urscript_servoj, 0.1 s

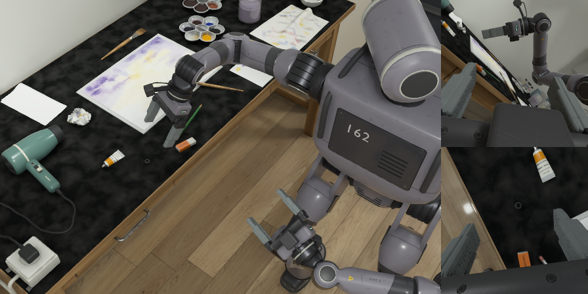R joints -41 65 60 125 -115 91 26, 335 -527 890, 43 -21 -88, -30 -95 8, 94. L joints 47 14 -71 85 -21 40 117, 369 -144 897, -19 -95 24, -69 31 65, 94. Torso joints 271. Camera 1008 199 1945, -52 -40 -75, -61 79 1
servoj([-0.7070, 1.1299, 1.0424, 2.1851, -2.0052, 1.5959, 0.4529]) # right
rq_move(0) # right
servoj([0.8168, 0.2473, -1.2455, 1.4902, -0.3710, 0.6903, 2.0412]) # left
rq_move(1) # left
set_torso([0.271])

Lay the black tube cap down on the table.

halt
